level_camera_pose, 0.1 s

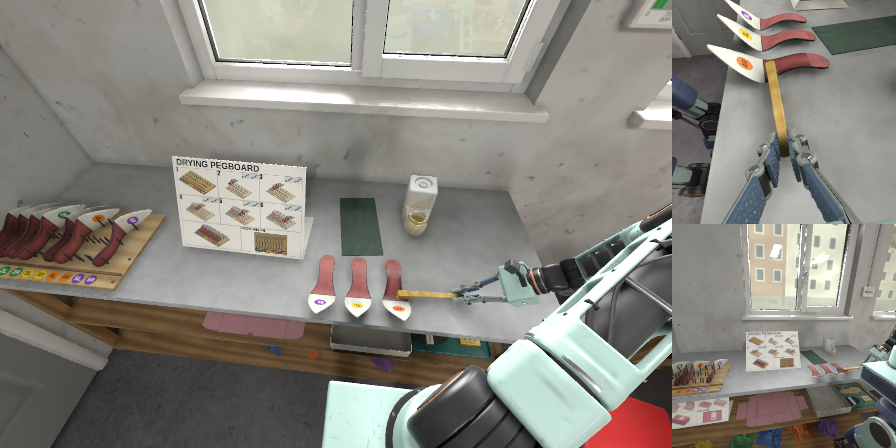R 357 731 366, -70 69 15, 4 -17 98, 13. Base. Head 6 49. Camera 762, 0 75 66, 100 0 0
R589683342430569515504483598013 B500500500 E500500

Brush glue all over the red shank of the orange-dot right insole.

R594683341430570516505482598009 E499500
